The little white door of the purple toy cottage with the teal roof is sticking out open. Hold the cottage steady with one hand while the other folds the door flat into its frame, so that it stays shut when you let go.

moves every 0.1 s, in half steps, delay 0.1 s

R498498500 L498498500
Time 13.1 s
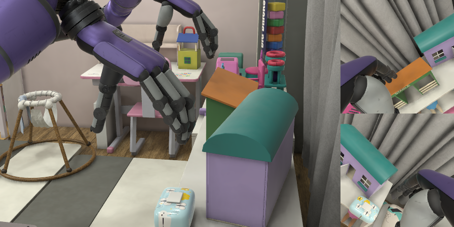C520 R483590480500600500598500480168t526482716i537682718m507683719r478684713l451681680e374569406 L511582641500600500402500520168t526519716i537318718m507317719r478316713l451319680e428567743

L498498500t512493502i501494498m500498500
Lt564454501i503474488m500484498r499493498l499499499
Lt600402477i507449470m500460492r498479493l495492495
Lt586360441i508442458m500440479r494449474l489482488
Lt515352419i506461468m501438465r493450471l482468473
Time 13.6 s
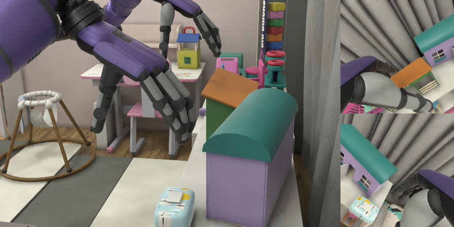C520 R483590480500600500598500480168t526482716i537682718m507683719r478684713l451681680e374569406 L511582641500600500402500519125t631423693i543269691m507274711r476290703l446314677e428567743

Lt468396437i503483483m501466477r494459470l484473474
Lt467453473i502493492m501482484r497484486l491485484
Lt483489496i502494493m500496495r499495495l496493492
Lt498510514i503510509m500548530r501518515l499501500
Lt486520524i504523520m500647526r506606535l504543524
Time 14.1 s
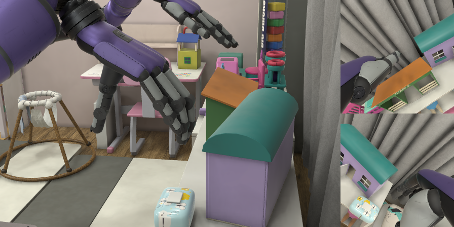C520 R483590480500600500598500480168t526482716i537682718m507683719r478684713l451681680e374569406 L511582641500600500402500520046t602325637i547258681m508247693r470256680l432290655e428567742

Lt471530527i505533524m501685455r511673484l520619513
Lt457529518i502536520m502630401r511650410l529637453
Lt470522513i500525511m501543410r506569397l520589415
Lt485510502r502510449l512525437
Lt499504500m500498488r501500489l504500479
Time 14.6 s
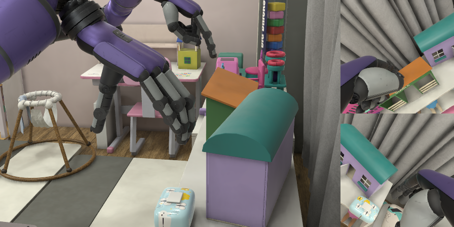C520 R483590480500600500598500480168t526482716i537682718m507683719r478684713l451681680e374569406 L511581641499600501402499519000t557362668i550308712m509430616r483435608l461436603e428567742

Lt500501498r500499494l501498492
R504496504 L495500493t500501499m500500498r500497494l500497495
R511490509500502500500 L490500483498500498500r500499497l500498496
R525484516 L483504468498502496500r500500499
R536480523500504500500 L478510454499502494500
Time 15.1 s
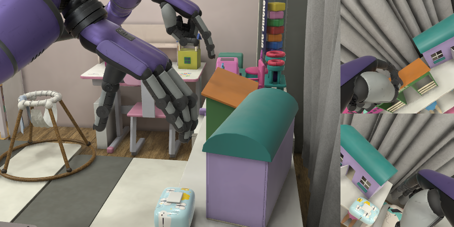C520 R486588482499600500598501479168t526481716i537682718m507683719r478684713l451681680e377568409 L510582637501600499402501520000t557363666i550308712m509430612r483435603l462434596e428568742

R548476529498506498500 L474514437499502492500
R557472533498506498500 L471518425499504492500
R567470540498506496500 L470522417499504492500e526516460
R572472543499506494500 L470528413499504492500
R572476545499508494500 L472532409497504490500
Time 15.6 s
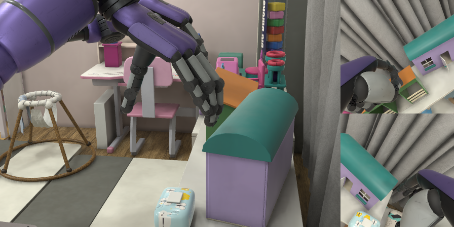C520 R501582490497600501597503475168t526481716i537682718m507683719r478684713l451681680e388562422 L503588619509600498403509522000t557363666i550308712m509430612r483435603l462434596e432570736

R574476545499508492500e547480579 L474538409497506490500
R576482547499508492500e541482578 L478542412497506492500
R574484545497508490500 L480546412495504491500
R576492545497508490500 L484558416495504491500
R578496545497508488500 L489566423495506489500e516548457
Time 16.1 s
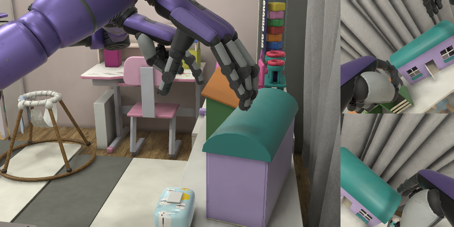C520 R523577502495600501595505469168t526481716i537682718m507683719r478684713l451681680e401552445 L498599594519598496405519524000t557363666i550308712m509430612r483435603l462434596e439576721

R576502545497508488500 L493574429495506489500e511552465
R574508543497508488500 L494580435495506489500e507562469
R569520541497508488500 L501584450495504489500e500568480
R559530534497508488500 L503582464495504489500e493568491
R544534522497508486500 L504574478495504491500e490562503
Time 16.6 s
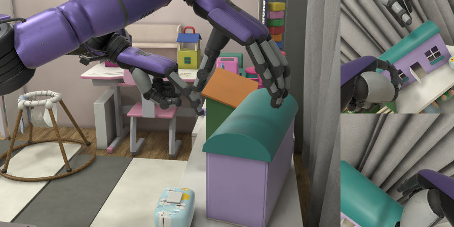C520 R543581514494600501593506463168t526481716i537682718m507683719r478684713l451681680e409546474 L498621577528596493408529526000t557363666i550308712m509430612r483435603l462434596e443588711

R529536513 L505564488495504493500e487554509
R518534504497504488500 L505550494496504496500e489544511
R510526501 L504534500496502496500e489534509
R500516498500502496500 L500520502
R496504498 L502506502
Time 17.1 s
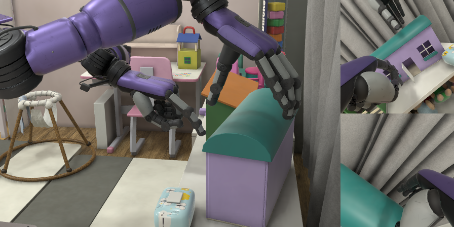C520 R551590516499600500591500459168t526481716i537682718m507683719r478684713l451681680e411551480 L499635573533594490410534528000t557363666i550308712m509430612r483435603l462434596e440599712

R496500500 L500500502
hold
hold
hold
hold
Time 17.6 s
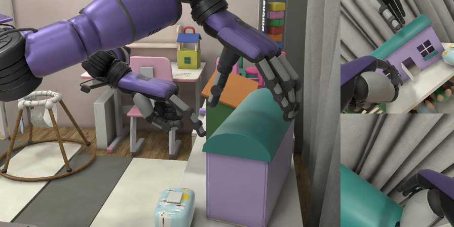C520 R551590516500600500591500459168t526481716i537682718m507683719r478684713l451681680e411551480 L500636574533594490410534528000t557363666i550308712m509430612r483435603l462434596e440599712

R494494501 L498496502
R494494501 L498496502
R494496501
hold
L498498500
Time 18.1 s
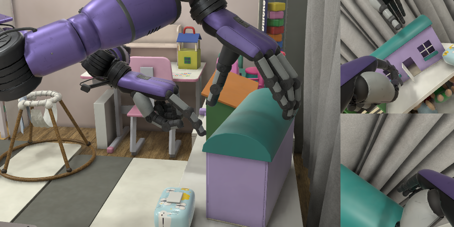C520 R550590516500600500591500459168t526481716i537682718m507683719r478684713l451681680e411551479 L500635574533594489410534528000t557363666i550308712m509430612r483435603l462434596e440599712

R496500500t500502501i500498501m500497500r500498500l500498501
R496514500t500504501m500499500 L500498498
R498536500t500501501m500498500r500498500 L504502498
R500554500t500502501i500497501m500496500r500497500l500498501 L510510497
R500558500t500505501i500495501m500497500r500497500l500500501 L514512495
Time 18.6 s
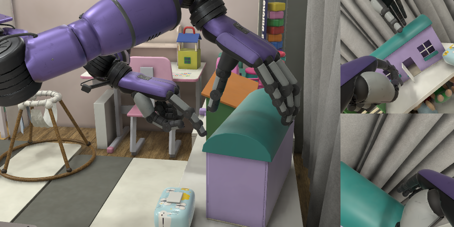C520 R550595516500600500591500459168t526484717i537680719m507681719r478682713l451679681e412554478 L500636573533594490410534528000t557363666i550308712m509430612r483435603l462434596e440599712

R498542500i500494500m500495500r500495500l500499501 L517512494
R496524500t500505500m500495500r500495500l500497502 L519510494500500498500
R496510500t500504500i500498499m500495500r500495500l500496502 L519512492
R498506500t500504500i500495500m500495500r500495500l500495503 L519514492
R498506500t500504500i500499500m500499500r500495500l500495502 L517514490e501512488
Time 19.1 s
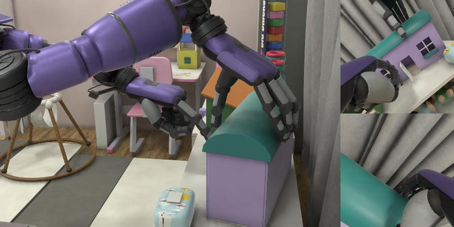C520 R551604516500600500591500459155t527491718i537673719m507673719r478673713l452672685e412561475 L507641571532594491410533528000t557363666i550308712m509430612r483435603l462434596e441602709

R496506502t499506501i500497501m500499500r500495500 L517512488e501512488
R494508501500500500500t500513503i500494502m500498501 L515510485e503510484
R496510502t500518503i500489502m500495501e504506520 L512510483e504514480
Rr500497500 L502506478
L490500475
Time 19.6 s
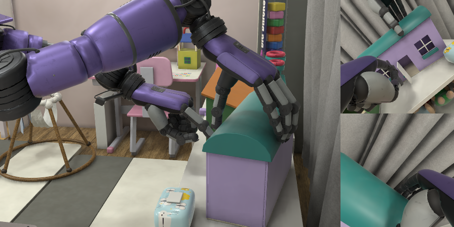C520 R551604516500600500591500459154t526493718i537673719m507674719r478670712l452669686e412560475 L510644567532594490410533528000t557363666i550308712m509430612r483435603l462434596e442602705

R496510500t501517502m500495500 L484496472
Rr500497501 L486496473
L491498471
L493498471e507504469
L499498472e507502469
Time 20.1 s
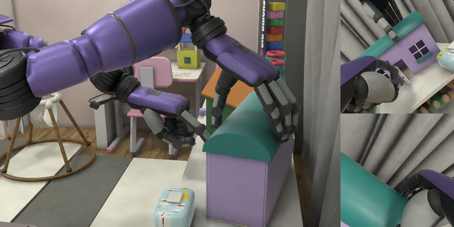C520 R551604516500600500591500459154t526493718i537672719m507673719r478670713l452669686e412560474 L507644559533594490410534528000t557363666i550308712m509430612r483435603l462434596e443603698

L503496470e505506468
L504498474e503508472
L506498480e502508478
L507498485
L507498487
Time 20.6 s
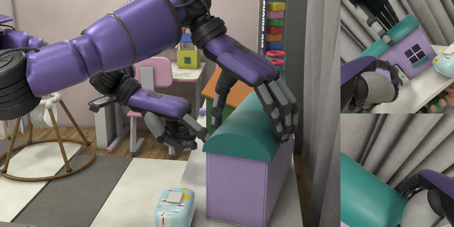C520 R551604516500600500591500459154t527493718i537673719m507673719r478670713l452669686e412560474 L509644553532594491410534528000t557363666i550308712m509430612r483435603l462434596e445603692

L507498491
L505498492
L505498494
L502498496
L502498498
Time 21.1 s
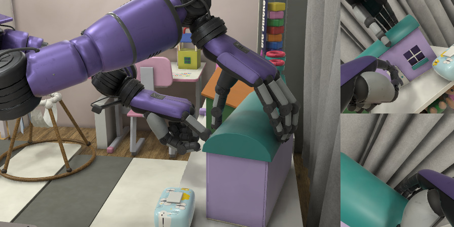C520 R551604516500600500591500459154t527493718i537672719m507673719r478670713l452669686e412560474 L511644551533594490410534528000t557363666i550308712m509430612r483435603l462434596e445603690

L502498498
L502498498
L502498498
hold
Li501498500
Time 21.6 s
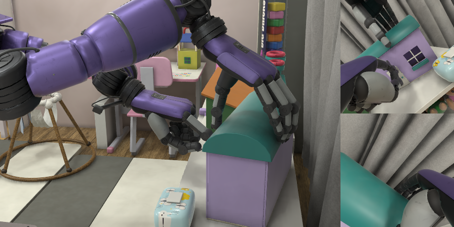C520 R551604516500600500591500459154t527493718i537672719m507673719r478670713l452669686e412560474 L512644550533594490410534528000t557363666i550309713m509430612r483435603l462434596e445603689

hold
hold
R496508500 L489496505i501497499
R496506500t501513502i500493501m500496500r500498500 L477490510
R496500502t500504501i500498501m500499500r500499500 L464482517e497502512
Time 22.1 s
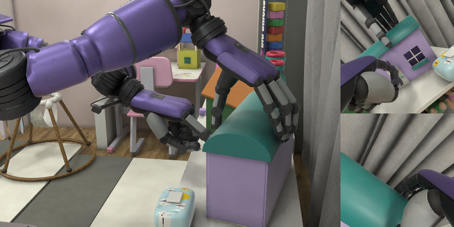C520 R551604516500600500591500459154t527493718i537672719m507673719r478670713l452669686e412560474 L510644551533594490410535528000t557363666i551307713m509430612r483435603l462434596e445603690

R496494502t500499500i500501500m500501500r500501500l500501500 L456478520i500501500e499496516
R496484502t500498500i500502500m500502500r500502500 L452476522e499494514
R496472502t500497500i500503500m500503500r500504500l501501500 L452476522e499496512
R494454501t500495500i500505500m500505500r500506500l500504498 L452474522e499494510
R490440503t500491498m500508500r500511500l500509496 L452474522e499494510
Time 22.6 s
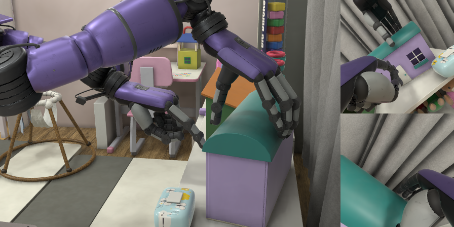C520 R551599516500600500591501459163t526488718i537678719m507677719r478674713l452670686e412557476 L497637558534593489411536527000t557363666i551308713m509430612r483435603l462434596e444601697

R483424506i500504499r500510500l499512494 L454474524e499492510
R475412510t500496499i500504499l499509495 L456474524e499492508
R460410516i500503499l499504498 L456474522e499492508
R446416523i500501500 L456474522e499492506
R437434526l500499501 L462478521e501492508
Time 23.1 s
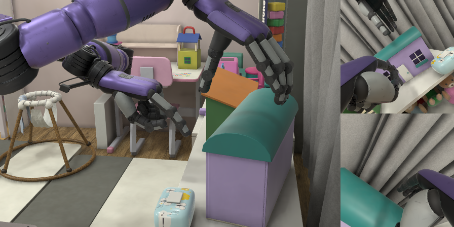C520 R542576520502600500591499459168t527481716i537683718m507683719r478684713l451682679e409546475 L485630564534593489411536527000t557363666i551308713m509430612r483435603l462434596e444598701

R435452528 L468480515
R446474523 L477484510
R460486516 L483488506
R479494508
hold
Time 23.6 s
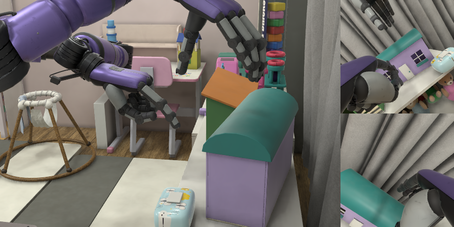C520 R530569525503600500591497459168t527481716i537683718m507683719r478684713l451681680e408544469 L480627567534594489411535528000t557363666i551308713m509430612r483435603l462434596e444597702

hold
hold
hold
hold
hold
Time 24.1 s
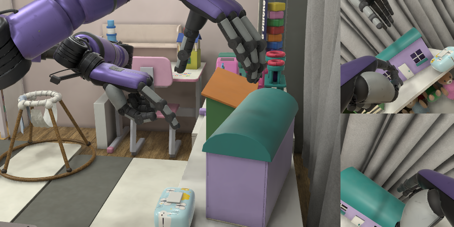C520 R530569525500600500591500459168t527481716i537683718m507683719r478684713l451681680e408543471 L480627567533594490410534528000t557363666i551308713m509430612r483435603l462434596e444596702

hold
hold
hold
hold
hold
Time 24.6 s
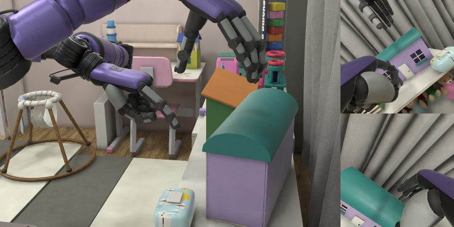C520 R530569525500600500591500459168t527481716i537683718m507683719r478684713l451681680e408543471 L480627567533594490410534528000t557363666i551308713m509430612r483435603l462434596e444596702

hold
hold
hold
hold
hold
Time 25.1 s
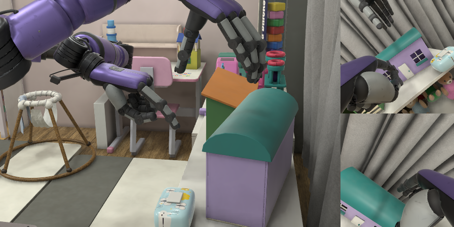C520 R530569525500600500591500459168t527481716i537683718m507683719r478684713l451681680e408543471 L480627567533594490410534528000t557363666i551308713m509430612r483435603l462434596e444596702

hold
hold
hold
hold
hold
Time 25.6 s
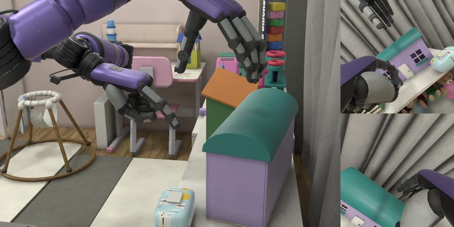C520 R530569525500600500591500459168t527481716i537683718m507683719r478684713l451681680e408543471 L480627567533594490410534528000t557363666i551308713m509430612r483435603l462434596e444596702

done
